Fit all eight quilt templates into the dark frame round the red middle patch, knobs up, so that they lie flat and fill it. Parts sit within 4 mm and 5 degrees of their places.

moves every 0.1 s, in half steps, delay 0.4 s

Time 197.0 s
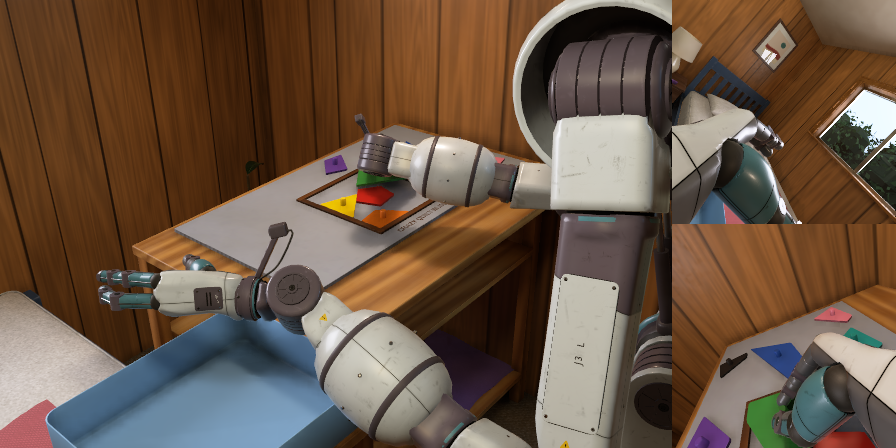C529 R520703698460561568588507547001t521541653i524570655m509555579e623678609 L425657505433519572574516565119t521514652i530370654m506370654e564682410

R506506504t504514496i502487496m500501500
R504510502
R500510502
R500510502
R500510502500498502500
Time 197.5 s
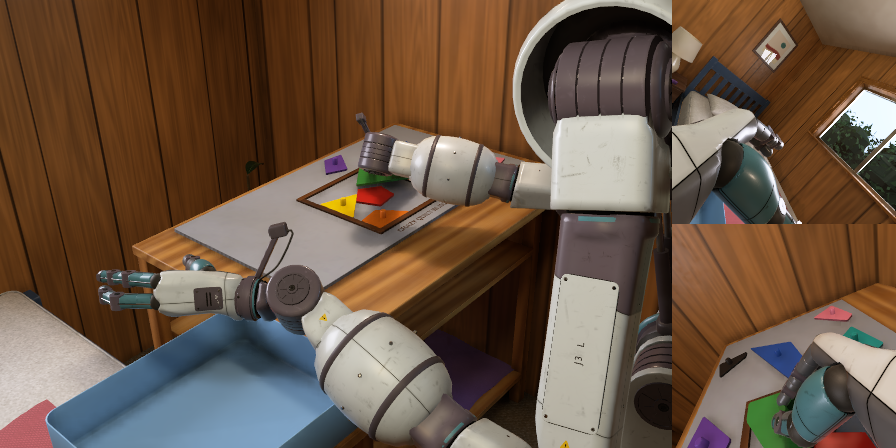C529 R521704699458562567588509547001t521541653i524570655m509555579e624678609 L425657505433519572574516565119t521514652i530370654m506370654e564682410

R502510500
R502506502500498500500
hold
hold
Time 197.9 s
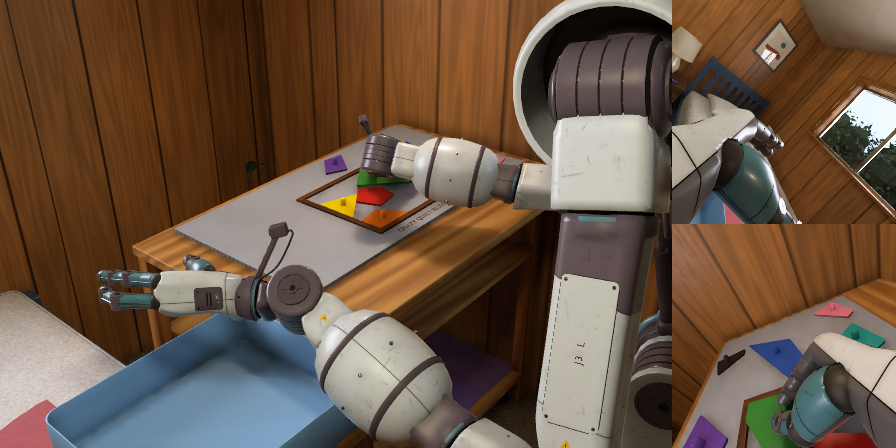C529 R521706699458562566588510547001t522541653i524570655m509556579e625679608 L425657505433519572574516565119t521514652i530370654m506370654e564682410

hold
R500500500498500500500t502509498i501492498
Rt500501500i500499500
Rt500499500i500501500
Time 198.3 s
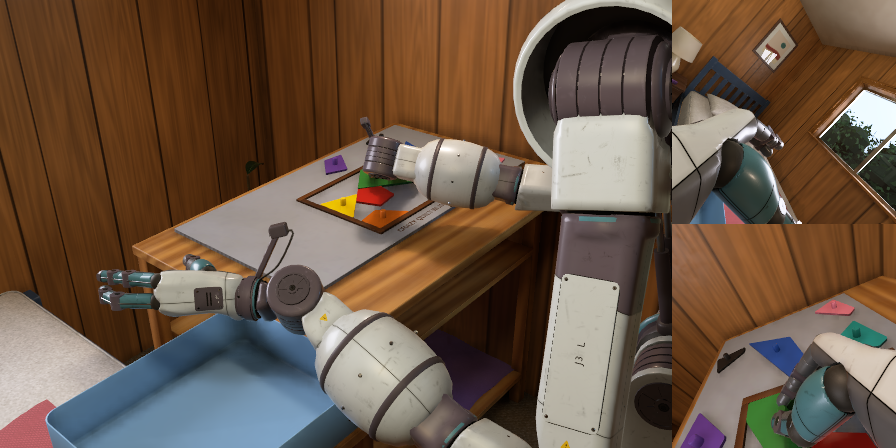C529 R521707699456562566587510548001t522541653i524570655m509556579e626679608 L425657505433518572574516565119t521514652i530370654m506370654e564682410

hold
R500500502t501500500i500501500
R500498502t501499500i500501500
R500496500t500496500i499504500
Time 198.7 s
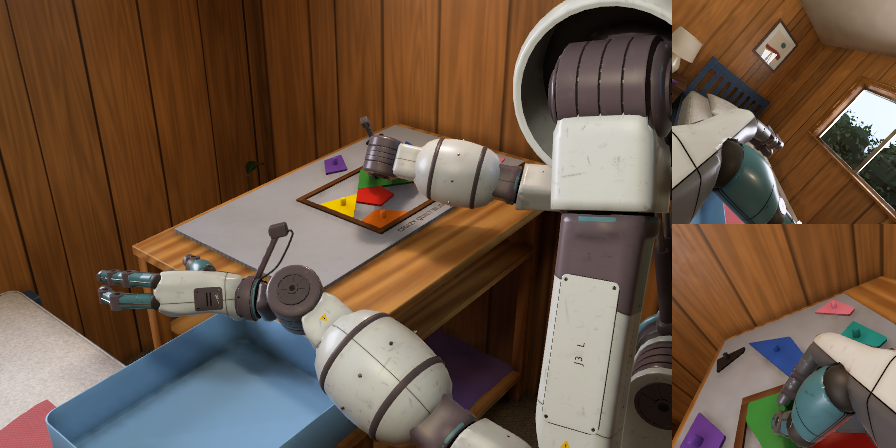C529 R521707699456562565587510548002t521540653i524570655m509556579e626679608 L425657505433518572574516565119t521514652i530370654m506370654e564682410

R500492500t500492499i498511499m500501504
R500486500i499510499m500499508e501494508
R500478500t500496500m500499505
R502464500t500500501m500498508
R510458501498506498500t500502500m500501504
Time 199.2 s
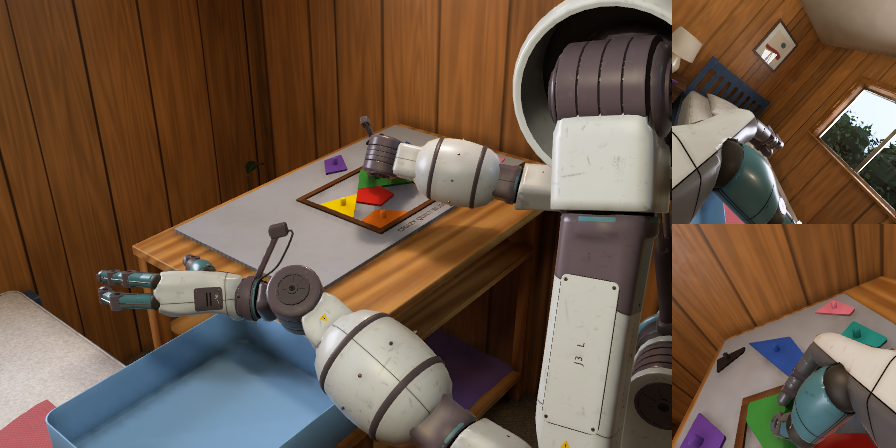C529 R521707699456562565587511548006t522538653i524572655m509556579e626679608 L425657505433519572574516565119t521514652i530370654m506370654e564682410

R537462509498522498500m500501504
R565474515500538498500t500502500m500500503e468514469
R585488519500548498500m500500502e447528436
R591496519500554496500m500500502e428528424
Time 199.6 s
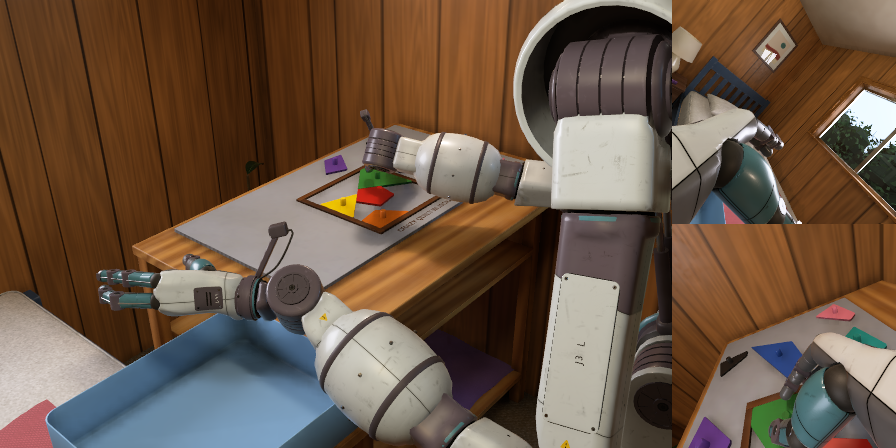C529 R522702699456562565587511548016t521532653i523582654m509555586e626678610 L425657505433519572574516565119t521514652i530370654m506370654e564682410

R593500521500556496500m500500502e419516433
R593504521498558496500e434502469
R594504524498558496500e454488504
R596502526498556496500
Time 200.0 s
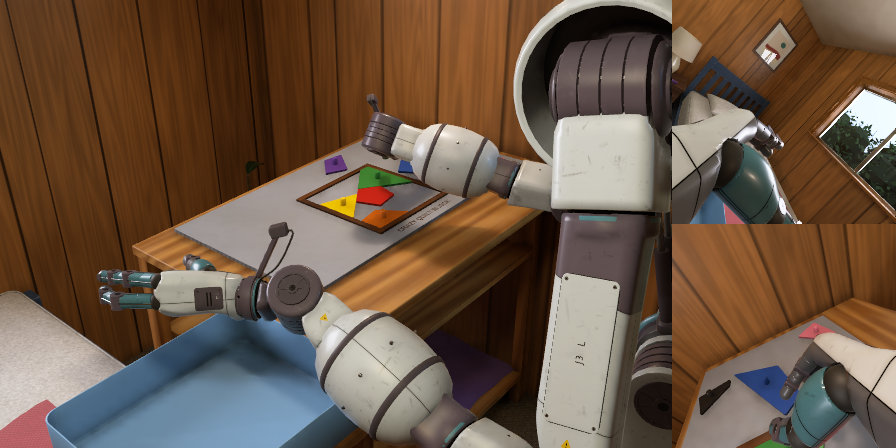C529 R537696703477564574597510522014t521534653i523582654m509555591e617682600 L425657505433519572574516565119t521514652i530370654m506370654e564682410

R596500528498556496500e456476521
R596500528498558496500e433474511
R594500528498556498500e417468509
R590502527496554498500e418460518
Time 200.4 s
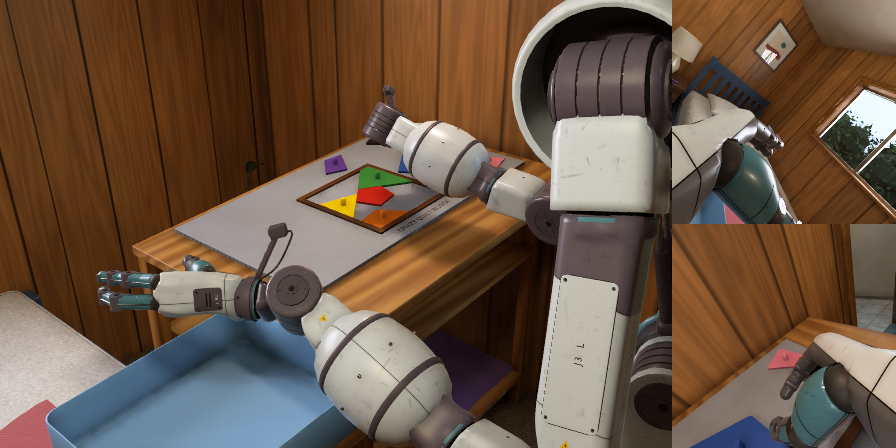C529 R556696707504565576599508487014t521534653i523582654m509555593e608682596 L425657505433519572575516565119t521514652i530370654m506370654e564682410

R578508524496548498500e428456526
R565520519498538496500e444460528
R537526509500522496500e463474515
R514522503500510498500e478486504
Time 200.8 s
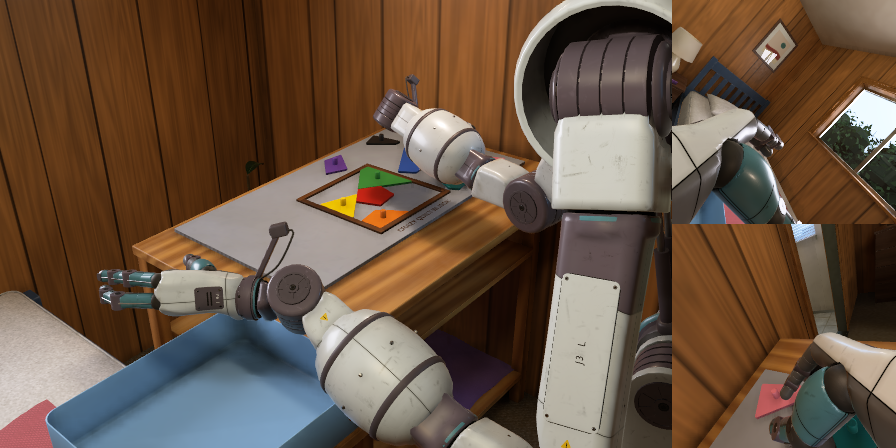C529 R578696713534566567586507450014t521534653i523582654m509555593e596677599 L425657505433519572574516565119t521514652i530370654m506370654e564682410

R502514500e488494499
R500506500500500500500
hold
hold
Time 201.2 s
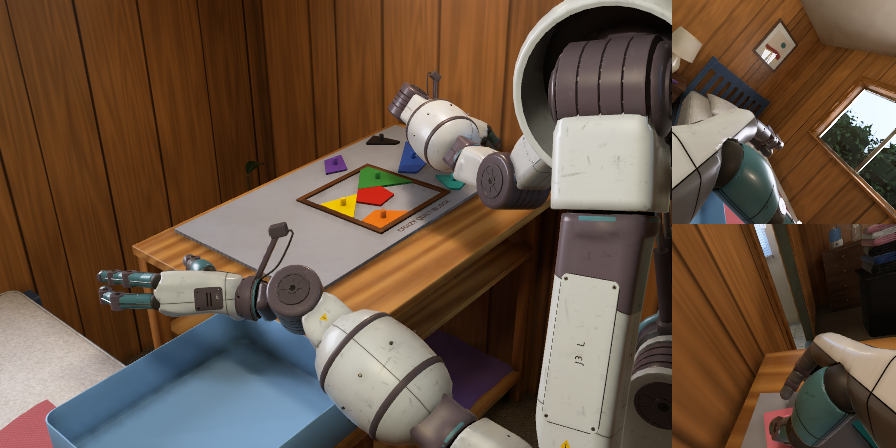C529 R592700717552566554569505428014t521534653i523582654m509555593e583669603 L425657505433519572574516565119t521514652i530370654m506370654e564682410

hold
hold
R500514500t500504500i500498500
R502526500t500505500i500497500
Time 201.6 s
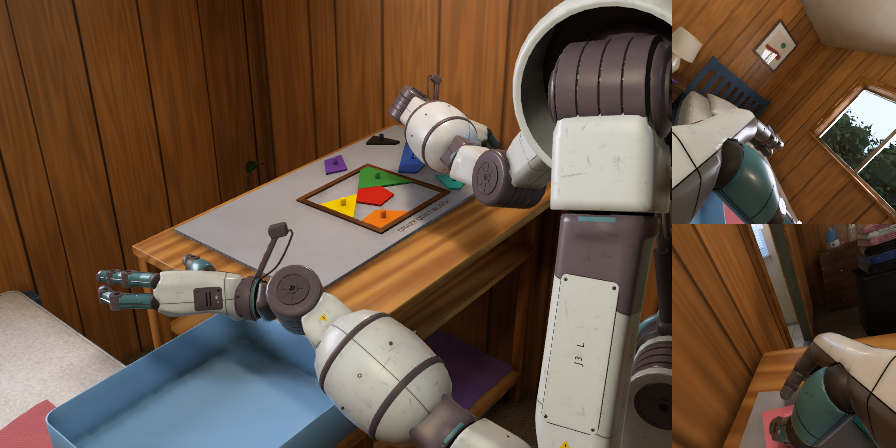C529 R592701717552566554569505428014t521534653i523582654m509555593e582668603 L425657505433518572574516565119t521514652i530370654m506370654e564682410

R502532500t500505500
R500526502t500505500i500496500
R500516500t500504500
Rt500504500i500496501
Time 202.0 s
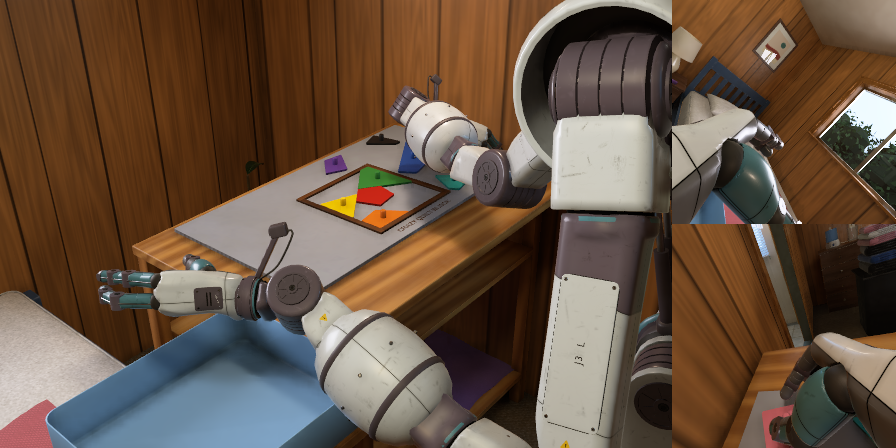C529 R592702717552566554569505428013t521535653i523582654m509555593e583668603 L425657505433518572574516565119t521514652i530370654m506370654e564682410

Rt500505500i501496501
Rt500505500i501495500
Rt500502500i501493500
R500498500t500504498i501493498m500500499
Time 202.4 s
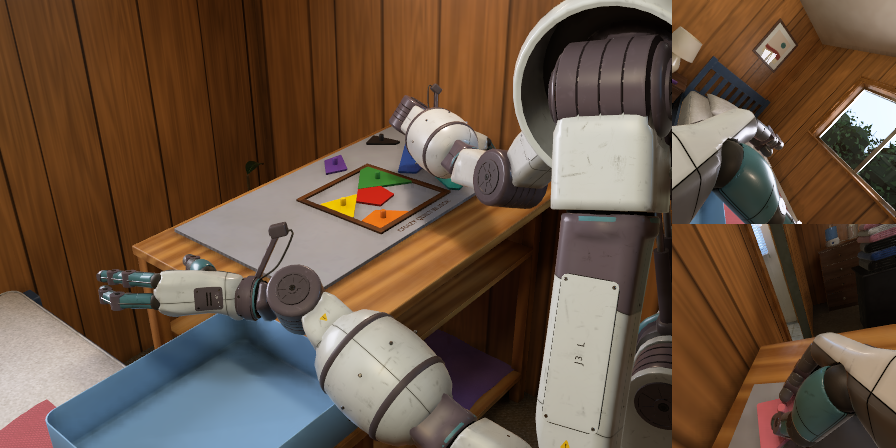C529 R592708717552566554569504428004t522542653i523577655m509555593e583669603 L425657505433519572574516565119t521514652i530370654m506370654e564682410

R500490500t501510496i502489496m500499496
R500480500t501516494i502486494
R500468500m500500496
R498460498500496500500m500500496
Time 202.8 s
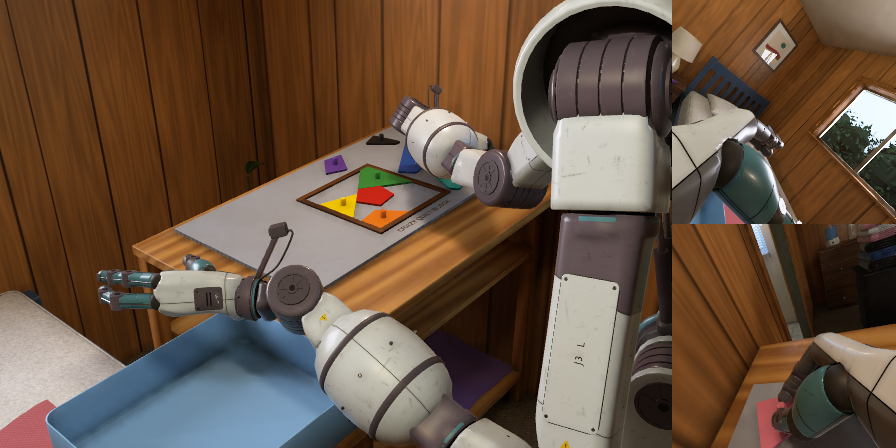C529 R592707717552566554569505428001t522544654i524574656m509555593e583669603 L425657505433519572574516565119t521514652i530370654m506370654e564682410

R489460487500482500500t502514496m500500496
R480466472500466500500m500500496
R473482462502452500500
R469492457502444500500m500500496
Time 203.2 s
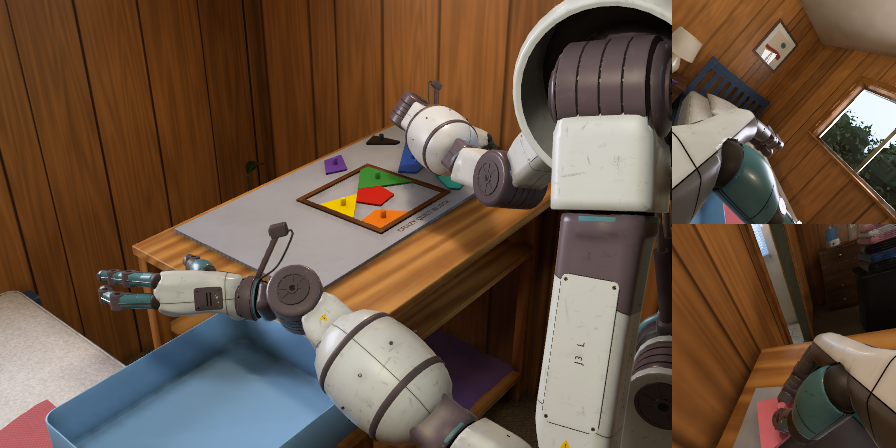C529 R592703717552566554569504428000t521545653i524573655m509554589e583669603 L425657505433519572574516565119t521514652i530370654m506370654e564682410

R469500457502442498500
R469500459502442498500m500500496e577552412
R469502461502440500500e609548437
R469502461502440500500e638542461
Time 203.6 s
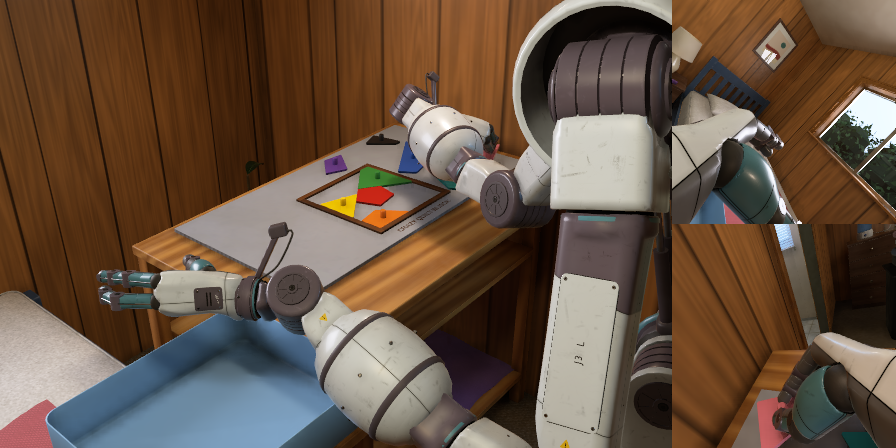C529 R588697713538567564583505445000t521545653i524573655m509554584e587676591 L425657505433519572574516565119t521514652i530370654m506370654e564682410

R471502464502440500500m500501498e661532491
R469502465500440502500e679516520
R469502465500440502500e682498539
R469502465498440502500e654488528
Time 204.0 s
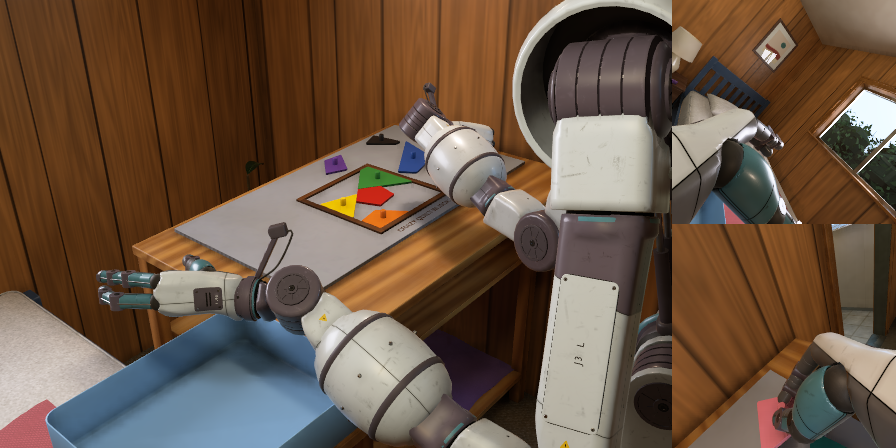C529 R580696704508566574599505485000t521545653i524573655m509555580e603688573 L425657505433518572575516565119t521514652i530370654m506370654e564682410

R468504467498440502500e626486510
R466502469498440502500e612482507
R466500469498440502500e609474515
R466500471498438502500e608466525
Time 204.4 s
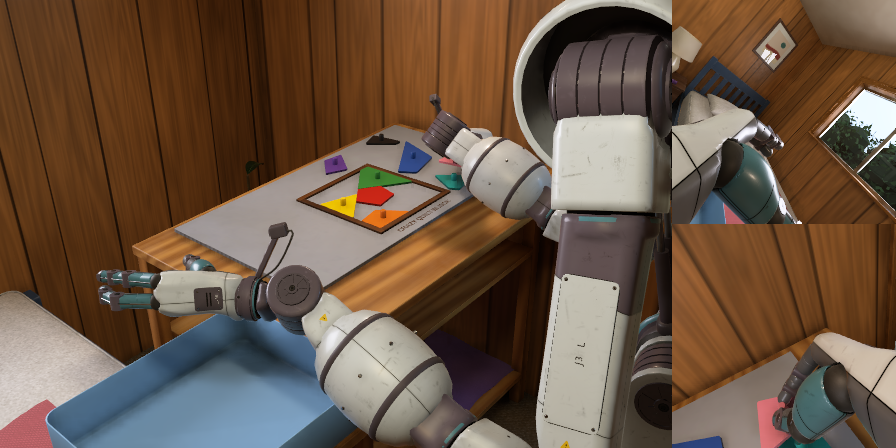C529 R572696696476566572596505527000t521545653i524573655m509556578e638691575 L425657505433518572575516565119t521514652i530370654m506370654e564682410

R468500473500438502500e605458537
R468502473500440502500e600450552
R464500473498440502500e595440566
R462500475498440502500e586428581
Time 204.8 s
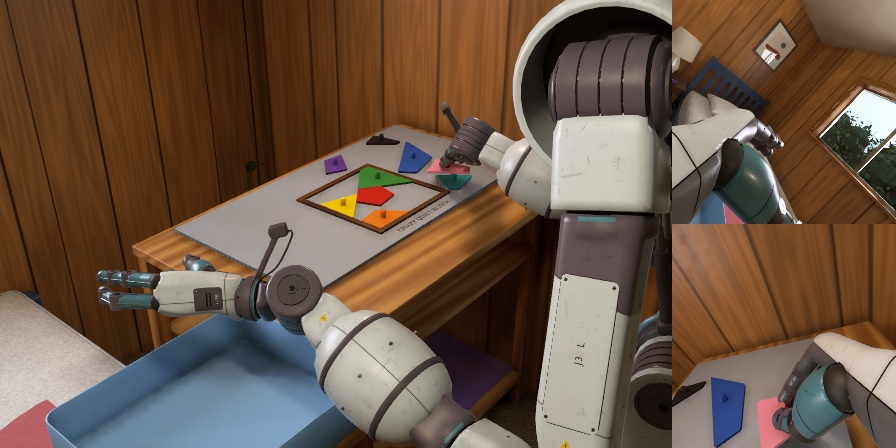C529 R562697687446567551573506568000t521545653i524573655m509556578e667686579 L425657505433518572575516565119t521514652i530370654m506370654e564682410

R462498477498440502500e577418592
R464506477498442500500e564412599
R471516484498454502500e543426584
R481526490498468502500
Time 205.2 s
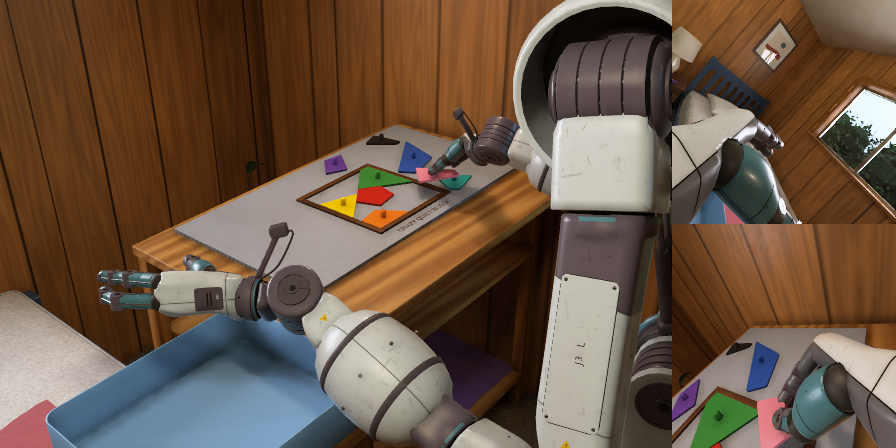C529 R553697680429567524537506593000t521545653i524573655m509556578e685674592 L425657505433518572574516565119t521514652i530370654m506370654e564682410

R492530495498484500500
R500522502t503514496
hold
R502504502
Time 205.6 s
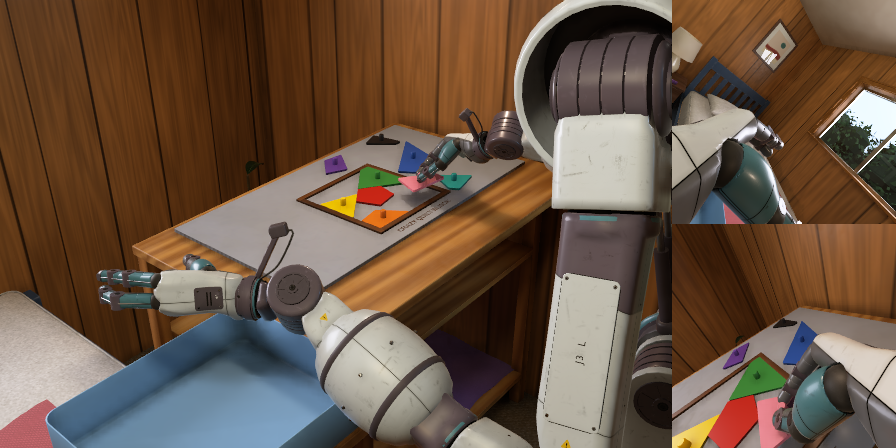C529 R546699674426567496502507600000t521545653i524573655m509556578e694661608 L425657505433519572574516565119t521514652i530370654m506370654e564682410

hold
hold
R500500502500498500500
R502504502502492500500
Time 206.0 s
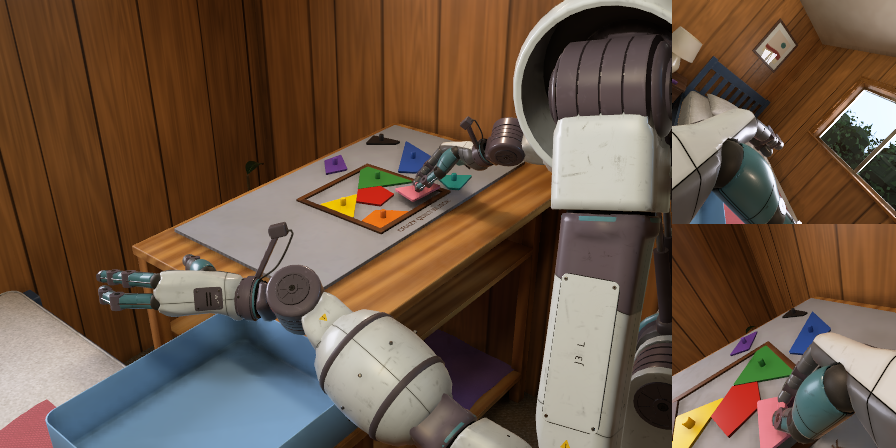C529 R545703673426567493497508600000t522545653i524573655m509556578e694660609 L425657505433519572574516565119t521514652i530370654m506370654e564682410

R504508502504486500500
R504510502
R502510502500496500500
R500512500500498500500
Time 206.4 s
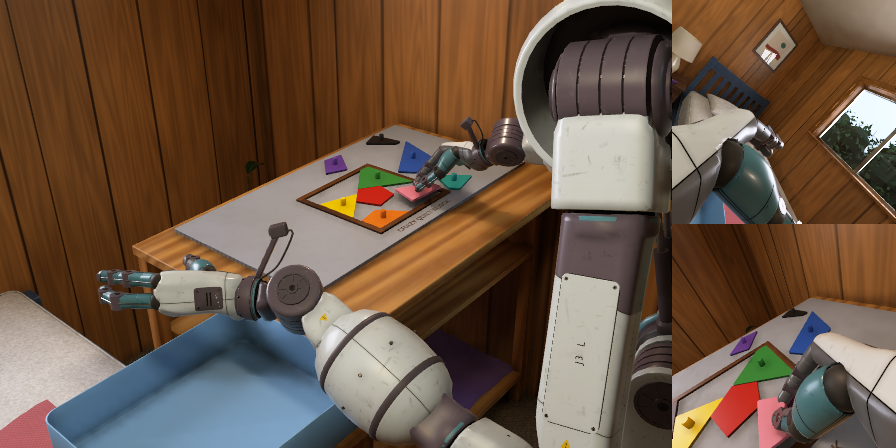C529 R545703674426567492496507600000t522545653i524573655m509556578e695659610 L425657505433519572574516565119t521514652i530370654m506370654e564682410

R502510500
R504510500
R504508500
R502504500
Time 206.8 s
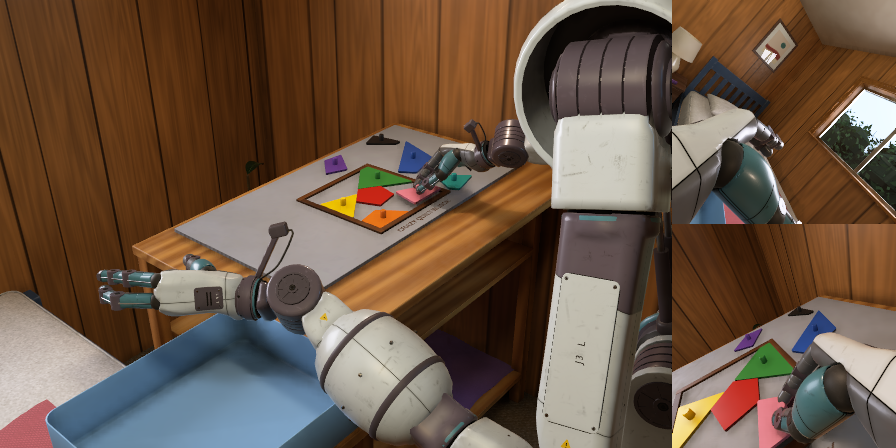C529 R546706674427567488490506599000t522545653i524573655m509556578e696656612 L425657505433519572574516565119t521514652i530370654m506370654e564682410

hold
hold
Rt501508498i501493498
R500502500500500498500t500501500i500499500
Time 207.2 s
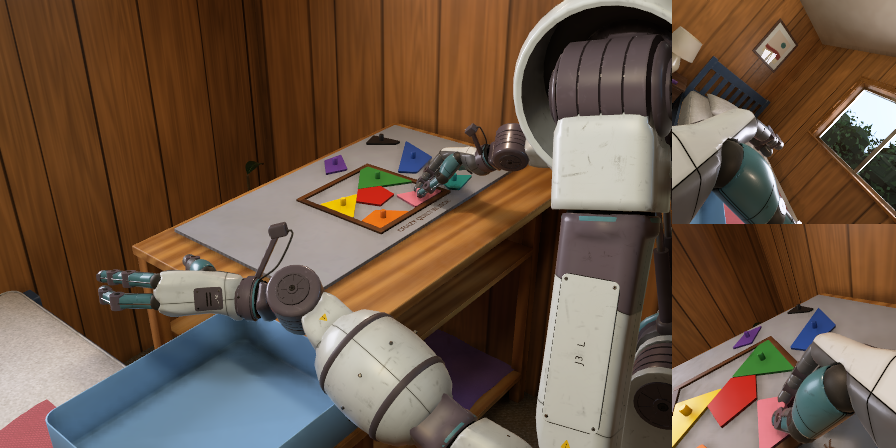C529 R547707674426567488490506599000t522545653i524573655m509556578e696657612 L425657505433518572574516565119t521514652i530370654m506370654e564682410

Rt500499500i500501500
hold
R500500500t500499500i500501500
R500498500
R500496500t500496500i499505500
R500494500t500490499i499509499m500499506
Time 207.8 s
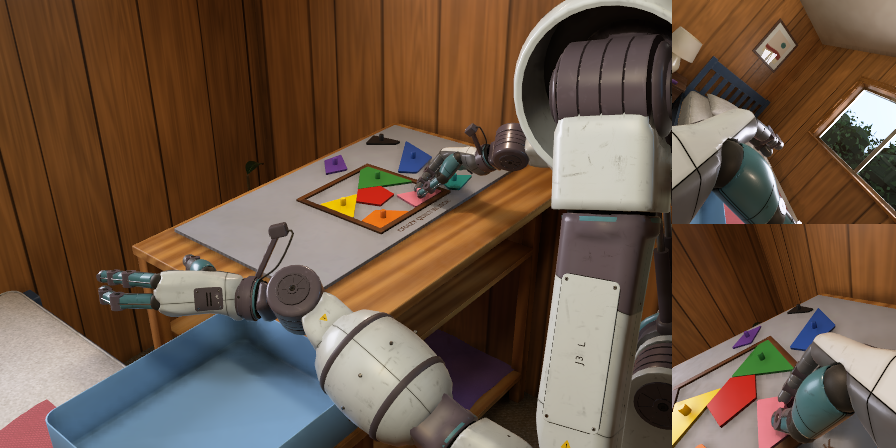C529 R547707674427567488490506599002t522543654i524575655m509556578e696657612 L425657505433519572574516565119t521514652i530370654m506370654e564682410

R500484500t500491499m500499505
R500474500t499495500i499503500m500499509e505486514
R500462504m500500508e506480521
R499456514500502500500m500500504e504480522
R498460548500508502500i500499500m500500503e490488521
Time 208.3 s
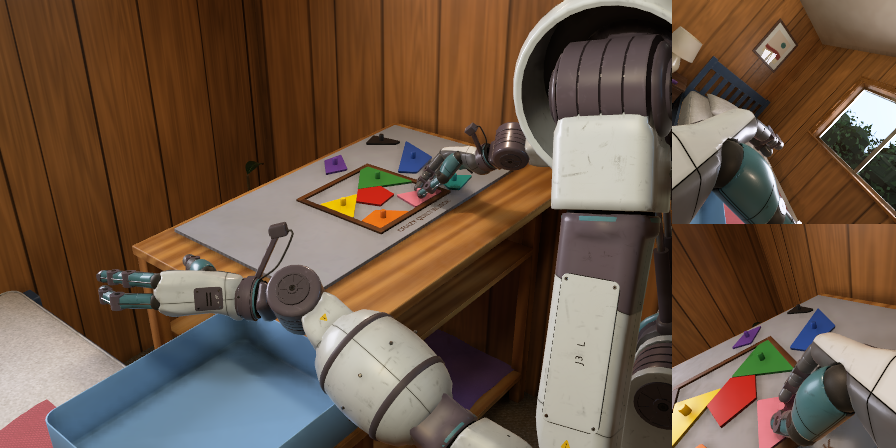C529 R547707674427567488490506599007t522539653i523579655m509555579e696656612 L425657505433519572574516565119t521514652i530370654m506370654e564682410

R501476582500514502500m499500503e478500520
R502488604500518504500e469508518
R501500608500520504500m500500503e461516515
R499498610502520506500e455520514
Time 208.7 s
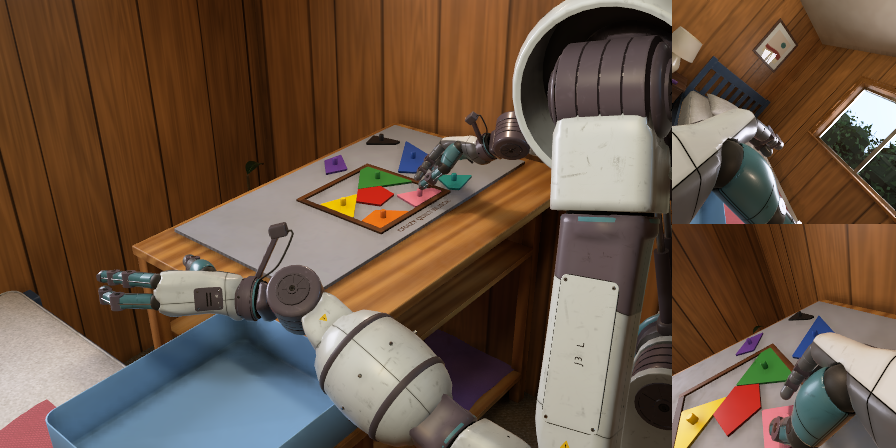C529 R547698676427567490491506599014t521534653i523582655m509554589e696653616 L425657505433518572574516565119t521514652i530370654m506370654e564682410

R501504608502522504500e451522512
R501502608504522504500e447524512
R500500606504520504500
R501514592502518502500
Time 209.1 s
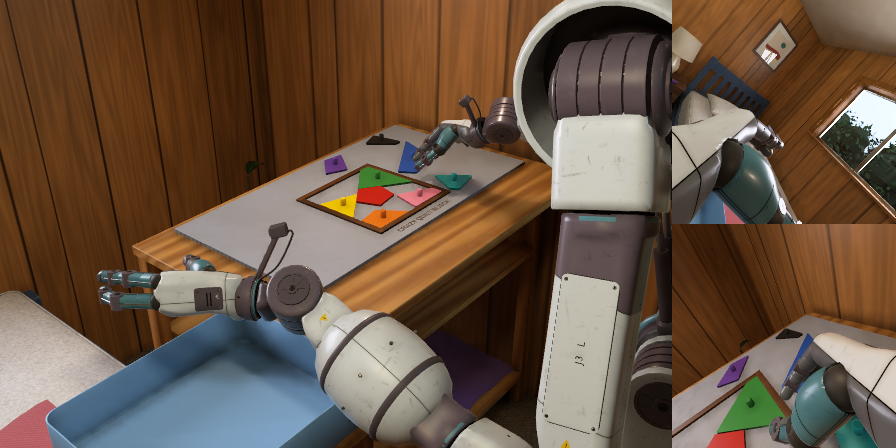C529 R547696699424565499504506600014t521534653i523582655m509554592e689655621 L425657505433518572574516565119t521514652i530370654m506370654e564682410

R500516574504516502500
R500522544
R499526516
R500516502
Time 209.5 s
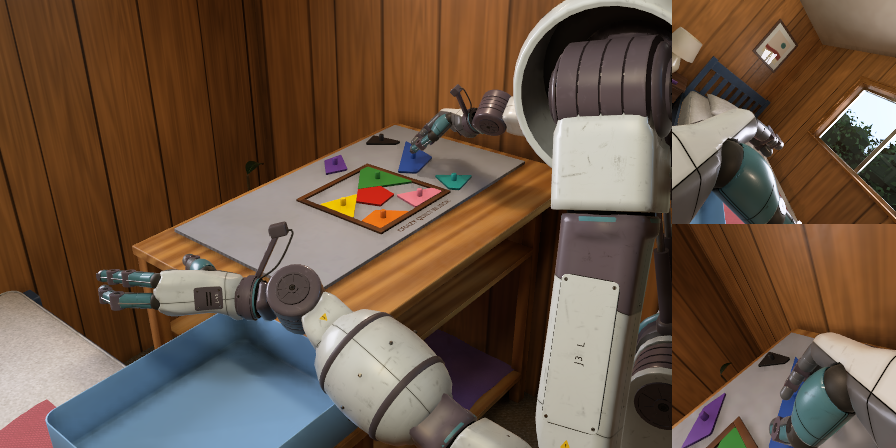C529 R547696719422563509516505599014t521534653i523582655m509554593e680657624 L425657505433519572574516565119t521514652i530370654m506370654e564682410

R500506498500502500500
hold
hold
hold
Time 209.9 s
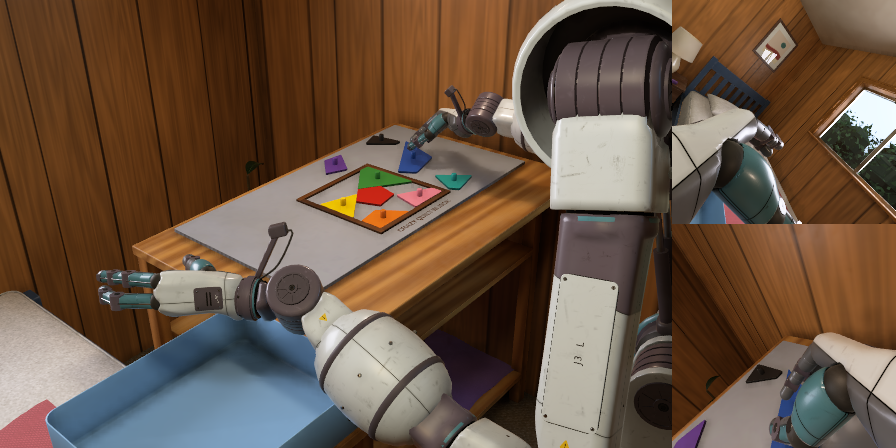C529 R547700730423562515522505597014t521534653i523582655m509554593e673660624 L425657505433519572574516565119t521514652i530370654m506370654e564682410

hold
R502514500t500504500i500497500
R504526500t500506500i501495500e496506494
R504532500e495508492
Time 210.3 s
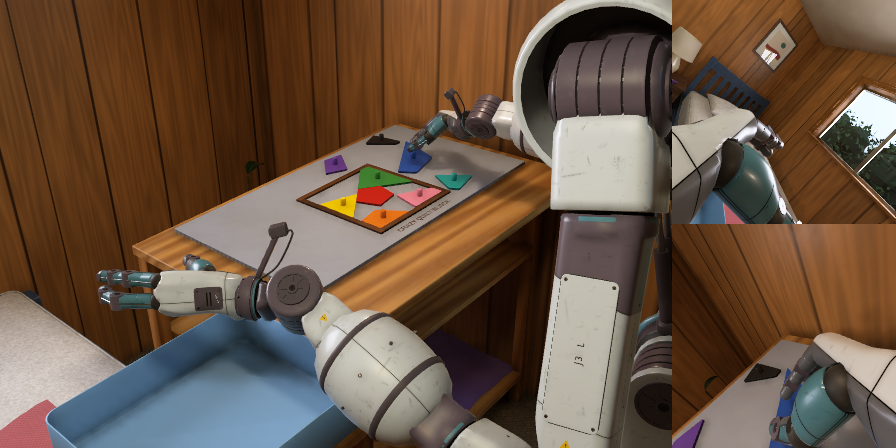C529 R547701730423562515523505597014t521534653i523582655m509554593e672661624 L425657505433519572574516565119t521514652i530370654m506370654e564682410

R502526500t500505500i501495500e494508494
R500516500t500505500i500495500e496506496
Rt500505500e498502498
Rt500505500i500495500
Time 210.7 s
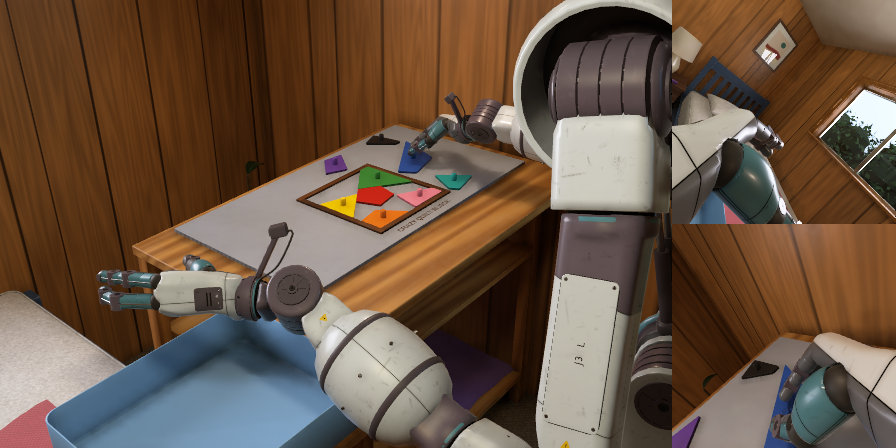C529 R547705730423562515523505597008t521538653i523579655m509554593e672662623 L425657505433519572574516565119t521514652i530370654m506370654e564682410

Rt500503499i500497499
Rt501507497i501492497m500500498
Rt501512495i502487495m500499496
R500490500t501514495i502486495
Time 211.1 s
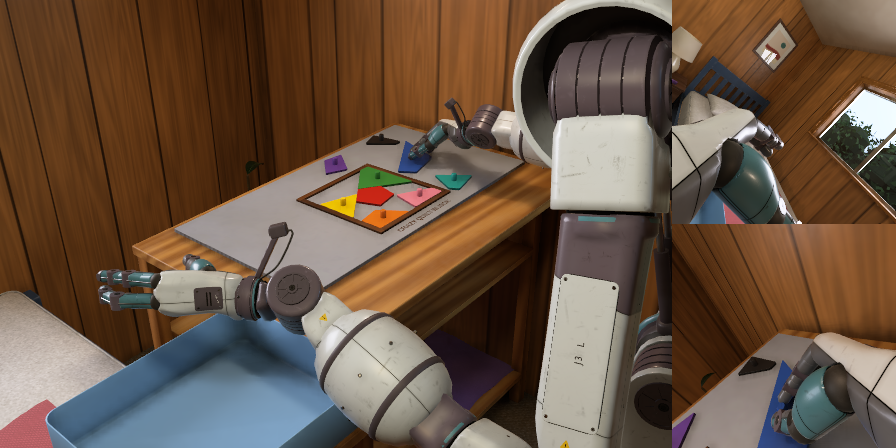C529 R547707730423561515523505597001t521543654i524575655m509554593e671663622 L425657505433518572574516565119t521514652i530370654m506370654e564682410

R500480500t502513496i502487496m500500496
R500466500m500500496
R496458496500502500500m500500496e509490507
R476458478500508500500m500500496e487514491
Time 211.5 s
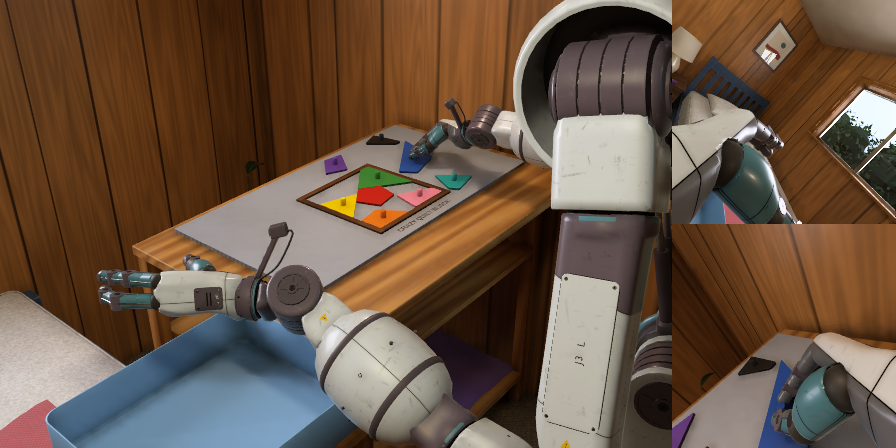C529 R547707730423562515523505597000t521544653i524573654m509553589e671663622 L425657505433519572574516565119t521514652i530370654m506370654e564682410

R453468456500514500500e459542467
R431482436500520500500m500500496e426566444
R420490427500526500500e401574432
R414502423498528500500m500500497e387572427
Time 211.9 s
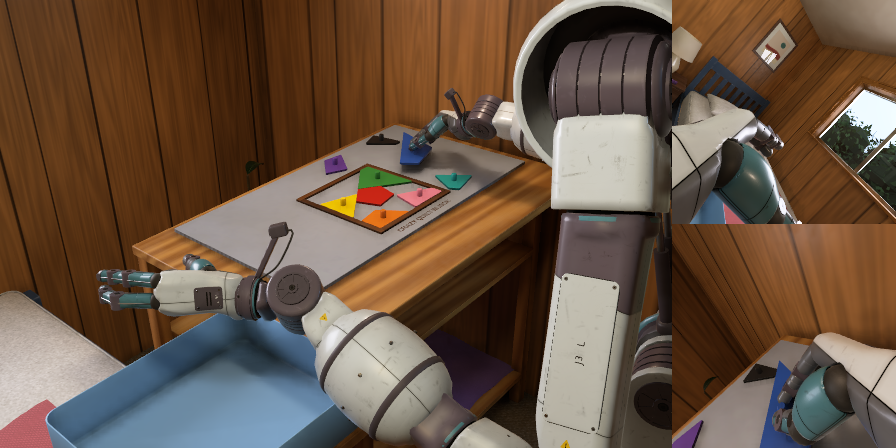C529 R547700730423562517524504597000t521544653i524573655m509553585e672662623 L425657505433518572574516565119t521514652i530370654m506370654e564682410

R412502423498528502500m500501498e383562426
R410500421500528502500e379550428
R412502421500528500500e379538430
R410502421500528500500m500501499e379528434
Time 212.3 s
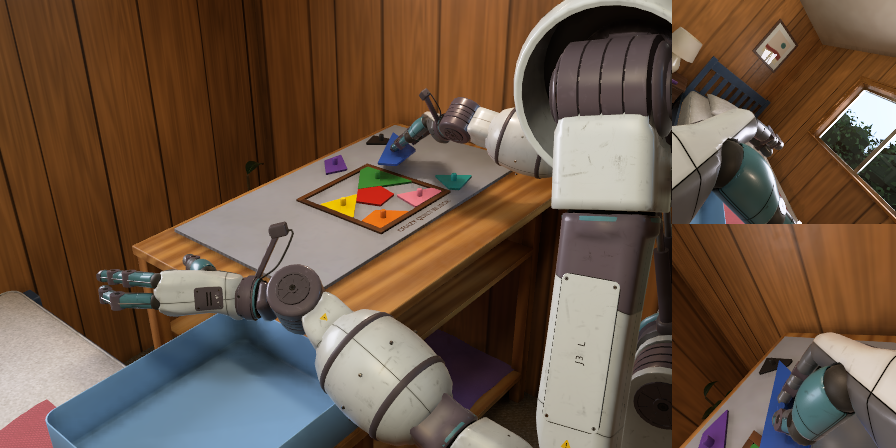C529 R531697715427562529541505591000t521544653i524573655m509554581e653677609 L425657505433519572574516565119t521514652i530370654m506370654e564682410

R410502423498528500500e382516444
R416506427498526500500e404502474
R425506436500522500500e428488502
R448518454500516500500e453486514
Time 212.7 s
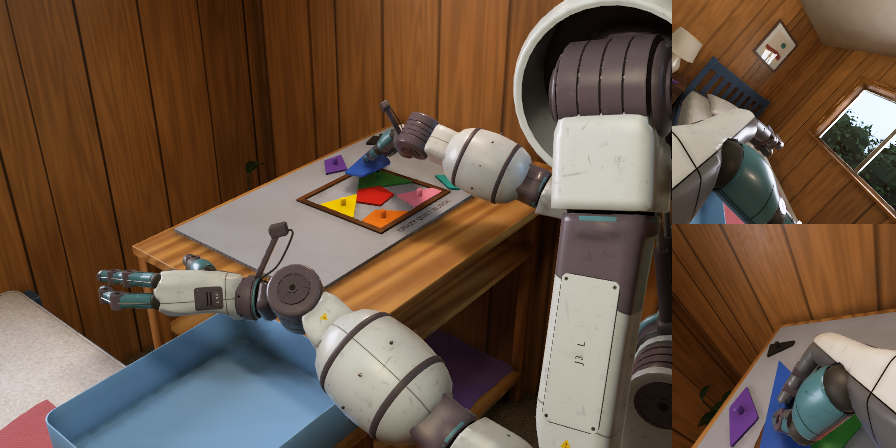C529 R515697701433561541556506582000t521544653i524573655m509555580e635684598 L425657505433519572574516565119t521514652i530370654m506370654e564682410

R466526471500510500500e467492505
R485530487498506500500e484498499
R494520494
R500508500
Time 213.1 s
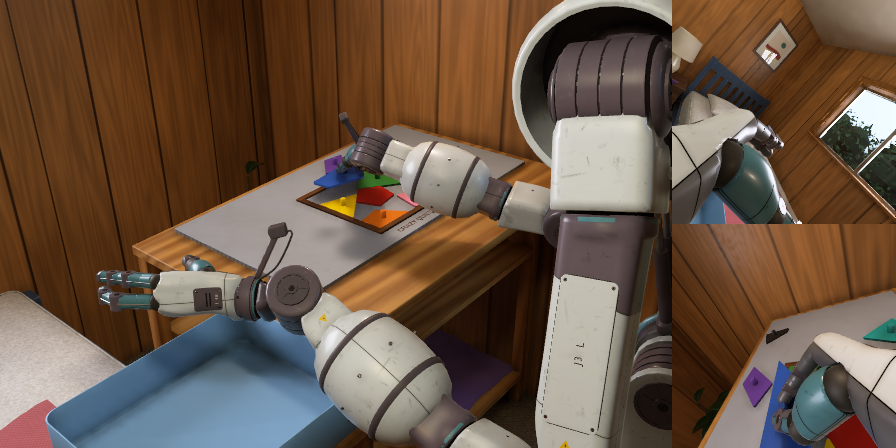C529 R499698686441561552570507571000t521544653i524573655m509555579e615685592 L425657505433518572574516565119t521514652i530370654m506370654e564682410

hold
R500500500
hold
hold
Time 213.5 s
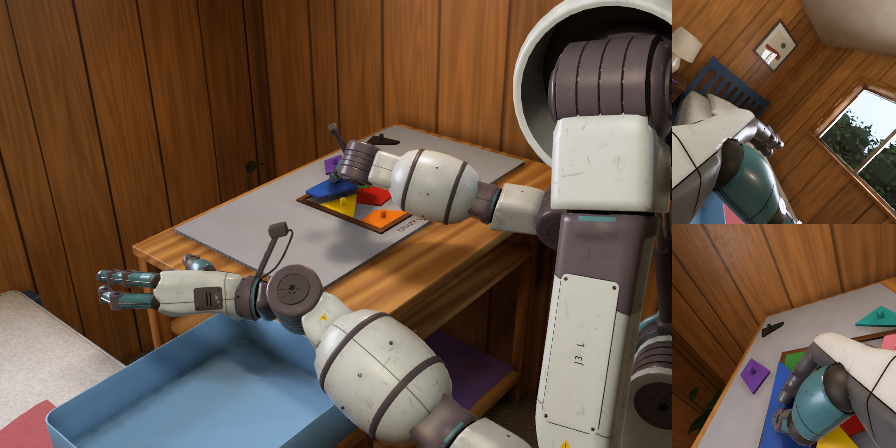C529 R496703684443562554573507568000t521544653i524573655m509555579e611684592 L425657505433519572574516565119t521514652i530370654m506370654e564682410

hold
R500502500498502498500
R498506502496506494500e485492511
R496510502494508494500e483490517
R498512502e493492515
R500512500e503496512
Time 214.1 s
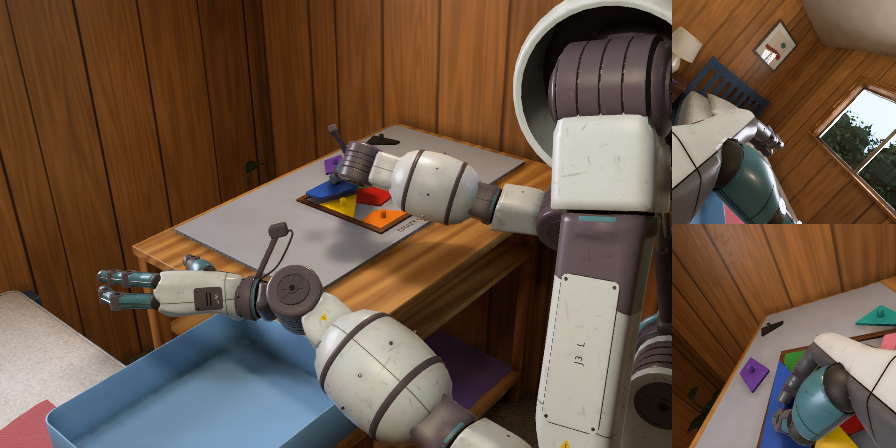C529 R496703684443562554573507568000t521544653i524573655m509555579e611684592 L425657505433519572574516565119t521514652i530370654m506370654e564682410

R502510500e505496510
R500510498t504513496e504498506
R500510500
R500506500
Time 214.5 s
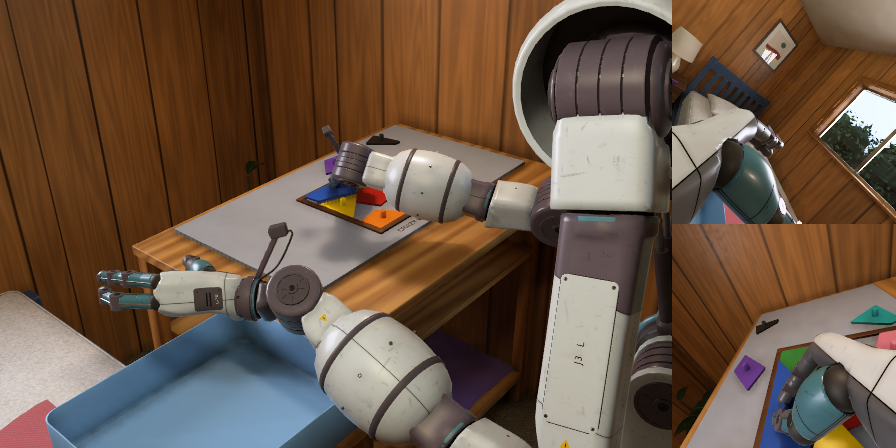C529 R496706684447565554575507565000t521544653i524573655m509555579e609683594 L425657505433519572574516565119t521514652i530370654m506370654e564682410

hold
hold
Rt502509497i501491497
R500502502498500498500t500503499i500498499
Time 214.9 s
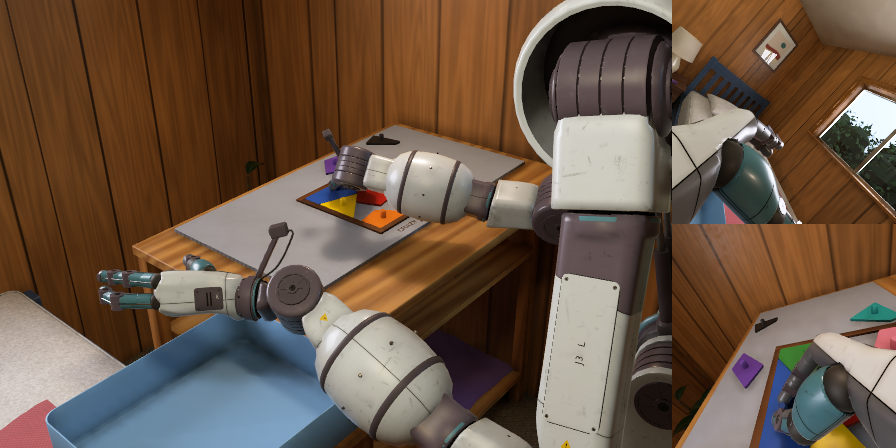C529 R496708684447565554575507565000t522544653i524573655m509555579e609682596 L425657505433518572574516565119t521514652i530370654m506370654e564682410

Rt500499500i500501500
hold
Rt500499500i500501500
R500500500t500499500i500501500
R498498500t500497500i499504500
R498494500t500492500i499508500m500498504
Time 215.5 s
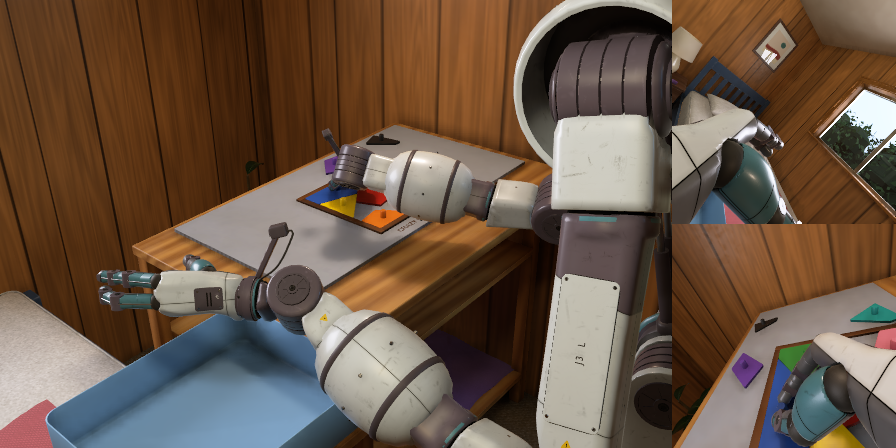C529 R496708684448566554575507565002t522542653i524574655m509555579e609682596 L425657505433519572574516565119t521514652i530370654m506370654e564682410

R500486500i499509500m500500505
R500476500t500495500i499505500m500497507
R502464502i500501500m499500508
R503456510500498500500m499501505
R515460537500488500500m500502504e525490534
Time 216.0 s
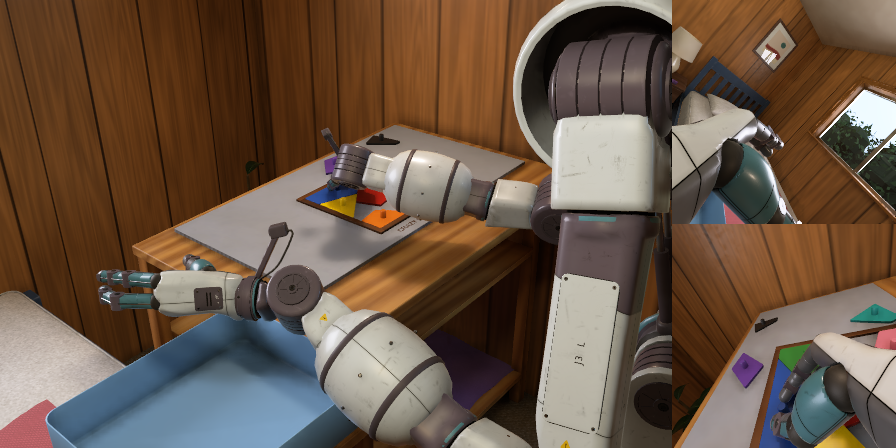C529 R496707684448566554575507565011t522536653i523581654m509554582e609682596 L425657505433519572574516565119t521514652i530370654m506370654e564682410

R529470568498480498500m500500503e550484554
R539484591498474498500m500500503e565480565
R542494600498472498500e571476568
R544500602500470498500m500500502e575470568
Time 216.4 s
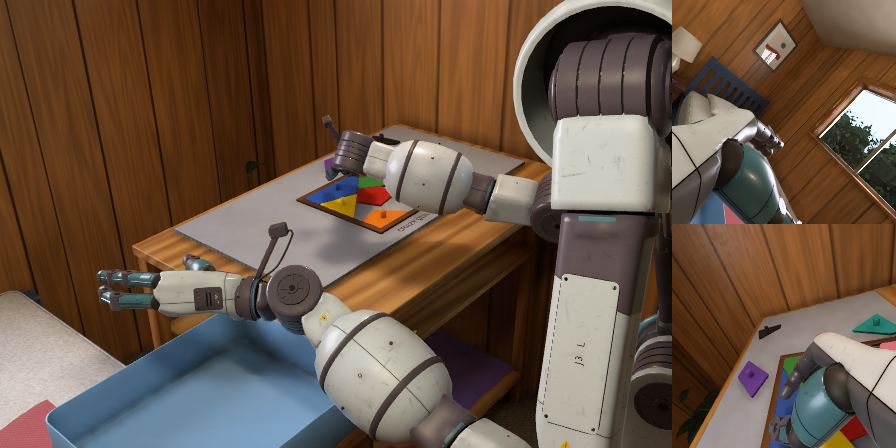C529 R496699686447566553574507567014t521534653i523582655m508554589e609682597 L425657505433518572574516565119t521514652i530370654m506370654e564682410

R542496602500470500500m500500501e573462568
R542496602500468500500e567456568
R544500602500468498500e563452567
R542500602500470498500e557446569
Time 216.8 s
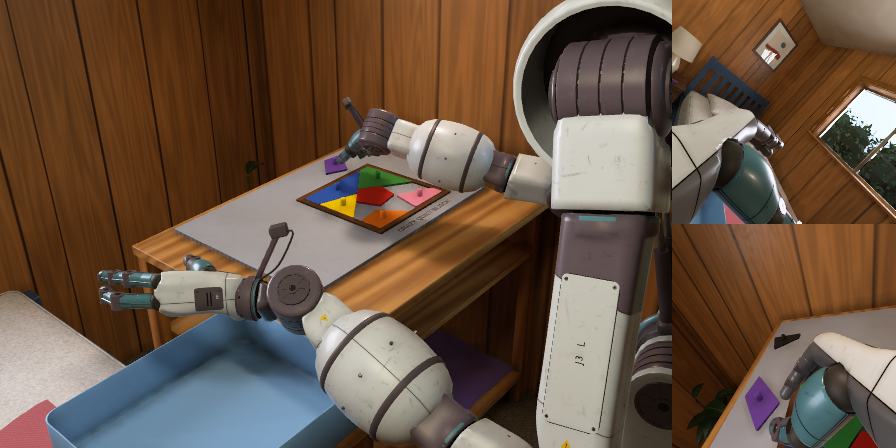C529 R505697707438568540559506581014t521534653i523582655m508554592e624676613 L425657505433519572575516565119t521514652i530370654m506370654e564682410

R542500604498470500500e549440570
R542498604498470500500e541432569
R542500604500470498500e531426569
R542498604500470498500e519420570
